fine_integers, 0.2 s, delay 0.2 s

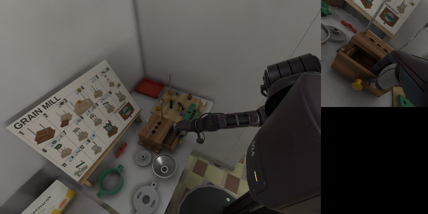R 324 -241 52, 22 7 -97, 95 -22 20, 8, tips 12 29 105, 18 49 107, 5 49 106, -9 34 55, -18 33 50. Base. Camera 262 182 742, 22 -63 -74, -96 -29 -4
32382,-24100,5203,23691,19065,3327,802,1250,2863,10518,1754,4938,10667,543,4912,10561,-855,3383,5548,-1796,3269,5021,0,0,0

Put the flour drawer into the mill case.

33356,-24277,5261,23729,18948,3344,0,1283,4787,9789,1706,4195,10436,449,3679,9928,-859,3385,5547,-1811,3299,5025,-14,-6,0
